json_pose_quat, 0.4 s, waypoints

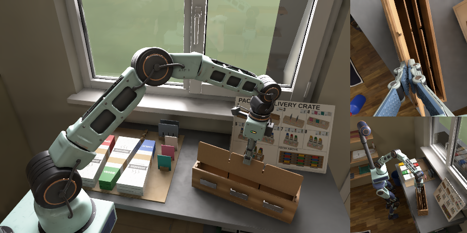R 386 -488 211, 1 4 -100, 97 -26 0, 2. Base. Camera -342 -384 846, 82 18 -55, 21 -98 -1
{"arm": {"position": [0.386, -0.488, 0.211], "rotation": [0.014, -0.793, -0.609, -0.015], "gripper": 0.002}, "base": [0.000, 0.000, 0.000]}

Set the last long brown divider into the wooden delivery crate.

{"arm": {"position": [0.386, -0.489, 0.203], "gripper": 0.000}}
